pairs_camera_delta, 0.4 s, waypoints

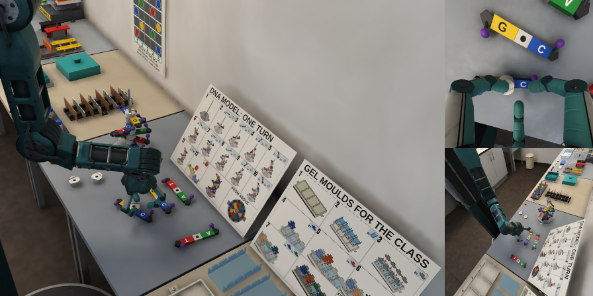R -243 177 1349, -7 79 61, 50 56 -66, 37, tips 0 -27 136, 23 13 135, -23 13 136. Base. Camera 1016, 8 -79 -61

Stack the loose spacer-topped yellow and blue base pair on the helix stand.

position x=+29 y=+17 z=-6 rotation rx=-1.2 ry=+9.6 rz=+7.9 thumb thumb_x=+0 thumb_y=+0 thumb_z=+0 index index_x=+1 index_y=+0 index_z=+1 middle middle_x=-1 middle_y=+0 middle_z=+1 | base forward=+0 left=+0 turn_left=+0.0
